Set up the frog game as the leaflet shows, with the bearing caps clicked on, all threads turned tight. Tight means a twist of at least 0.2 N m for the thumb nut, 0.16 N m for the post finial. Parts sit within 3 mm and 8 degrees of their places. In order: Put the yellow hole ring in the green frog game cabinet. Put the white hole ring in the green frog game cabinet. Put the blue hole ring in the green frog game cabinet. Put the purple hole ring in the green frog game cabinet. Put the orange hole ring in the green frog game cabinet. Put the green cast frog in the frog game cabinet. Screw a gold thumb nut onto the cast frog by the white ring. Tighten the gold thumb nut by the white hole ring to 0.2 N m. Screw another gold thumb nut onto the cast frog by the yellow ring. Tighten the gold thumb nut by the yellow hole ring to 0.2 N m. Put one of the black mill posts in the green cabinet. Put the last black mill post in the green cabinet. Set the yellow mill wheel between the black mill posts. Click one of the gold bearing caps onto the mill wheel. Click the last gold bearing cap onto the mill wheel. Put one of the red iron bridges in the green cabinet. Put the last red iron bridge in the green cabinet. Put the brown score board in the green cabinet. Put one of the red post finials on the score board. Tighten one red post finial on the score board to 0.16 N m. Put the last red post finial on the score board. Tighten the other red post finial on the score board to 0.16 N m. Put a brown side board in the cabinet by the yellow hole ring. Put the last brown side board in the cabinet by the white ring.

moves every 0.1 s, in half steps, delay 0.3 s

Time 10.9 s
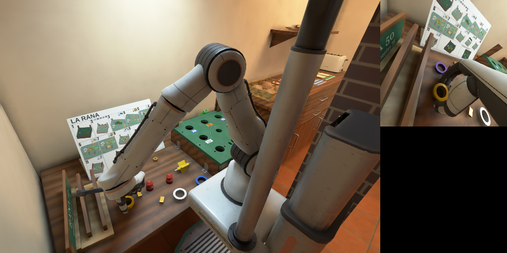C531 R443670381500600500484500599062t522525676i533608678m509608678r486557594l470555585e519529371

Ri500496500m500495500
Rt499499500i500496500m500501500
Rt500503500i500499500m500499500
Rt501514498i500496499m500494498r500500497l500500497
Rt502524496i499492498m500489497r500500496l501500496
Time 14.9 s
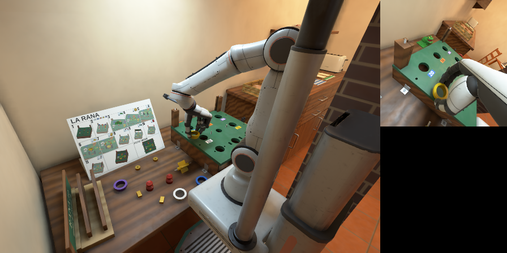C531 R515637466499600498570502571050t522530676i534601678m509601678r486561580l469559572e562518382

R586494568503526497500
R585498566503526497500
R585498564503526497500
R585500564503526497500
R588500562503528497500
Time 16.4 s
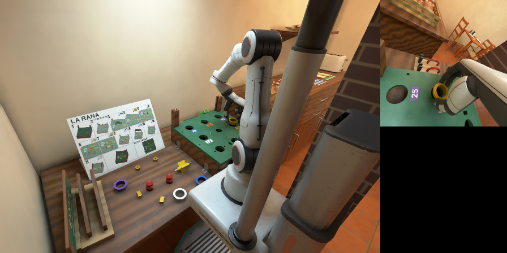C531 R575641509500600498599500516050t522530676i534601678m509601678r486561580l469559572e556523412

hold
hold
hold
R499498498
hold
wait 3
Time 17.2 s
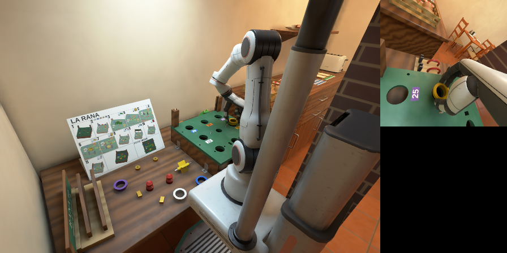C531 R575641509501600499599500516050t522530676i534601678m509601678r486561580l469559572e556523412

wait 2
R501500498502500501500
R503502497504500499500
R503506497
R501510498
R500512500
R500512500
R501508498
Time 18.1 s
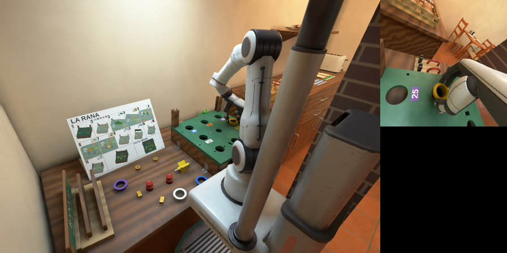C531 R575642509501600501599499516050t522530676i534601678m509601678r486561580l469559572e556522412

R501504498
hold
hold
R500498500t501513498i499493499m500494499
R500496500t499500500i500499500m500499500
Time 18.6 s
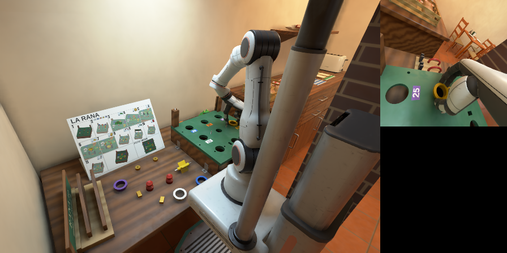C531 R575645509501600501599499516050t522530676i534601678m509601678r486561580l469559572e555523413

Rt500499500i500501500m500501500
Rt500499500i500502500m500501500
R501496498t500499500i500503500m500502500
R501490498t500498500i500503500m500503500
R501478498t500492500i500508500m500510500r500497504l501498504
R500464500t500492500i500509500m500511500r500496505l500498505
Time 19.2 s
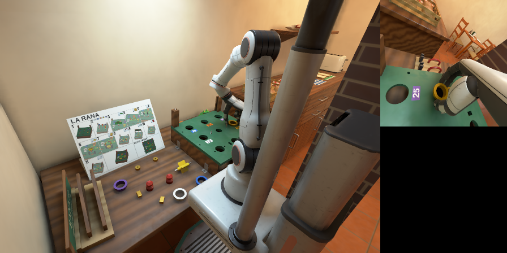C531 R575645509501600501599499516054t522527677i534604678m509602678r486561580l469559572e555523413

R500444500r500499507l501498509
R501430498r500499505l501499506
R501428498l500500504
R501436498r500500503l500500502
R501458498r500500503l500500503
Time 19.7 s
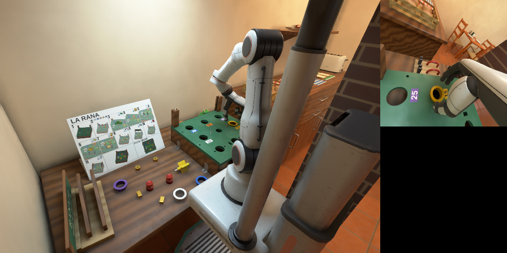C531 R575634509501600502599499516073t522519677i534613678m509614678r486558586l469557579e556521407

R500480500r500500503
R500494500r500500503
Rr500500503l501499501
hold
hold
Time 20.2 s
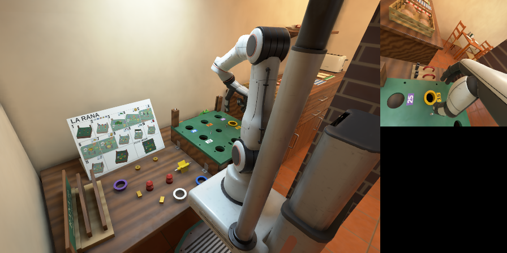C531 R575623509501600501599499516074t522519677i534614678m509614678r486558591l469556584e557520403

B496499500
B484497500
B472495500
B468494500
B476495500
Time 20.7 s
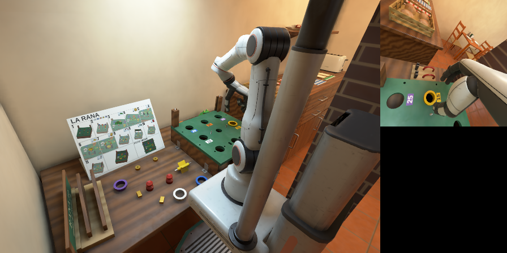C531 R576623509501600501599499516074t522519677i534614678m509614678r486557594l470555585e557520403

hold
hold
hold
hold
hold
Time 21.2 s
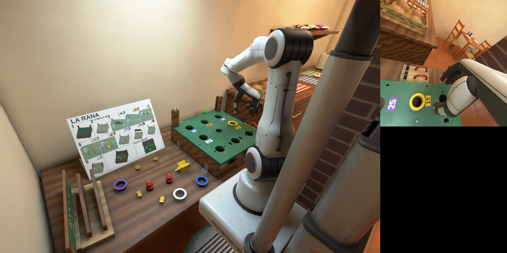C531 R585622500500600502599499516074t522519677i534614678m509614678r486557594l470555585e567520395

hold
R501506498e500506500
R501520498e500522500
R500536500e500536500
R500544500e499542502
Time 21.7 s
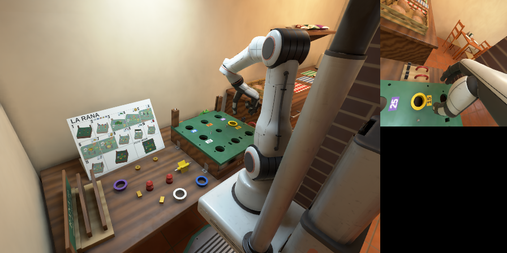C531 R585623501501600501599499516074t522519677i534614678m509614678r486557594l470555585e566520395

R501542498e500540500
R501536498e501540498
R501520498e501528496
hold
hold
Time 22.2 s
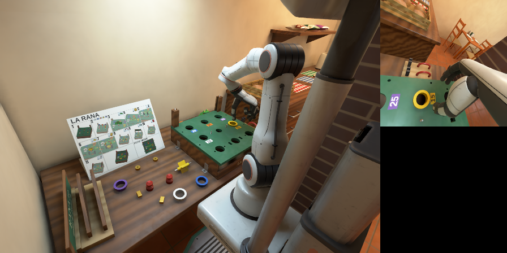C531 R585633501501600501599499516074t522519677i534614678m509614678r486557594l470555585e566529396

hold
hold
hold
R495500494
R490500486
R476502468
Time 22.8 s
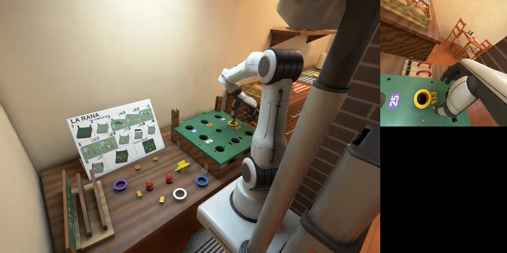C531 R585635501501600501599499516074t522519677i534614678m509614678r486557594l470555585e566532395

R461504448
R446504431
R437506420
R432508414
R432508414
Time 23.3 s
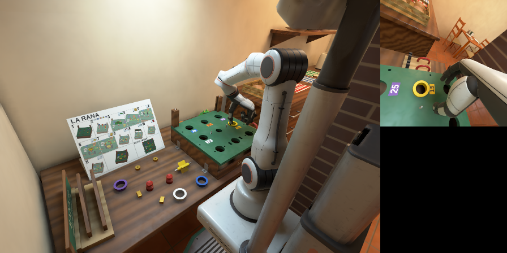C531 R578636493501600502599499516074t522519677i534614678m509614678r486557594l470555585e566532390

R434506415
R434508415
R432508414495500503500
R434508415
R434508415
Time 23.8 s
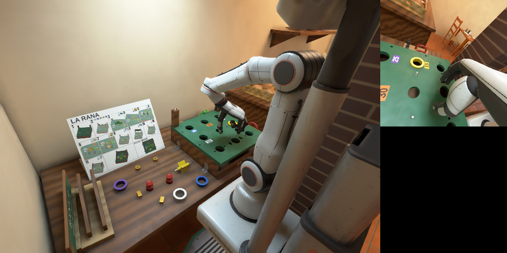C531 R558638467502600503599497516074t522519677i534614678m509614678r486557594l470555585e571531374

R434508415
R431508416
R433508417
R434508415
R434508415
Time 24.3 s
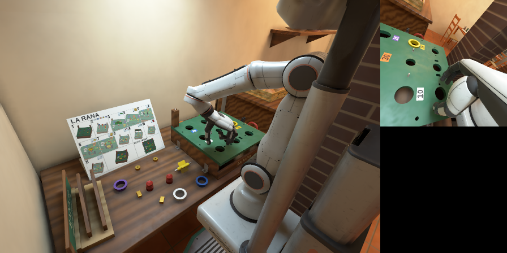C531 R541640446502600503599497516074t522519677i534614678m509614678r486558594l470555585e575531371

R431512416
R433516417
R435526419
R437534420
R436540422494500505500
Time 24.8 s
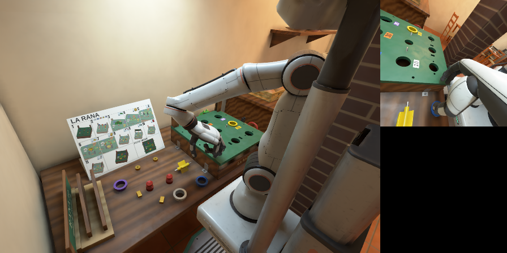C531 R523642424503600503599497516074t522519677i534614678m509614678r486557594l470555585e573531375

R439544425
R443548426
R449546434
R462542453
R475538472
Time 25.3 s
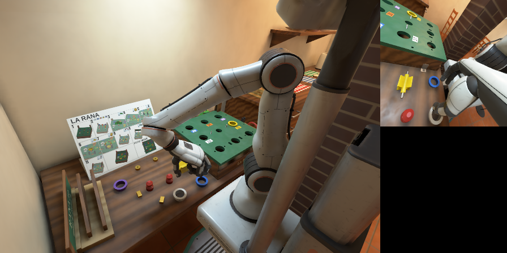C531 R506653402502600503599497516074t522519677i534614678m509614678r486557594l470555585e559531378

R488524486
R497512495
hold
hold
hold
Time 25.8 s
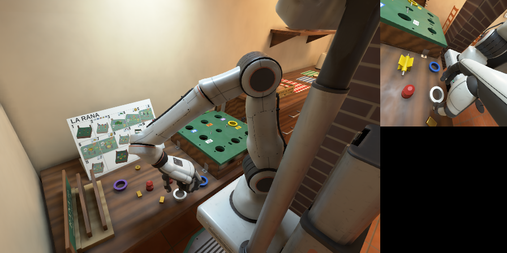C531 R498662393502600502599498516074t522519677i534614678m509614678r486557594l470555585e545534378

hold
hold
R501500502
hold
R501500502
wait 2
R502502501
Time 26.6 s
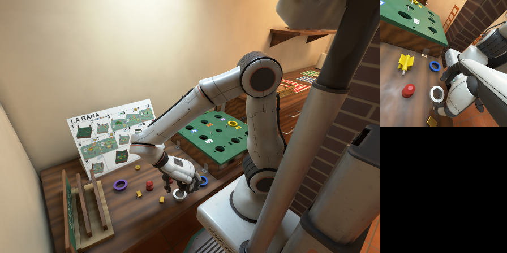C531 R498663393501600501599499516074t522519677i534614678m509614678r486557594l470555585e545534378

R502508501
R501518502498502499500
R501526502
R501526502
R504520501
R504510501
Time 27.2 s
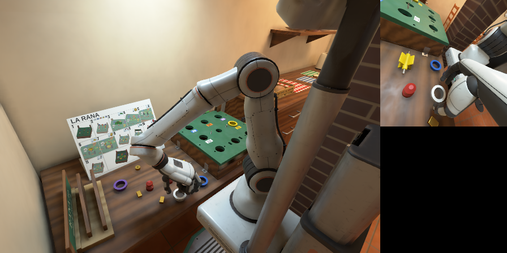C531 R498666393501600500599499515074t522519677i534614678m509614678r486557594l470555585e543534378

R502504501
hold
hold
hold
Rt500505500i500495500m500494500
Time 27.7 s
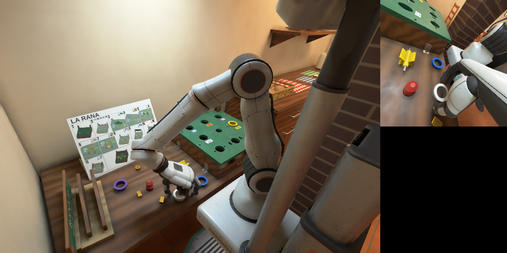C531 R498670393501600500599499515074t522519677i534614678m509614678r486558594l470555585e540535378

hold
Rt500505500i500495500m500494500
Rt500504500i500494500m500494500
Rt500504500i500494500m500494500
Rt499504500i500494500m500494500
Rt499504500i500494500m500494500
Rt500504500i500494500m500494500
